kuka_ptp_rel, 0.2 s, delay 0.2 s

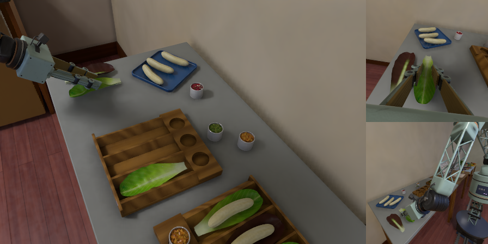R joints 13 63 87 -78 49 -39, 888 -448 48, 2 -76 -65, -100 -3 0, 36. Torso joints 232. Base. Camera 40 -344 689, 60 -34 -73, -46 -89 4

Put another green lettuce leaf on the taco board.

PTP_REL {A1 0.53, A2 -3.62, A3 3.74, A4 -0.45, A5 -0.29, A6 0.01}
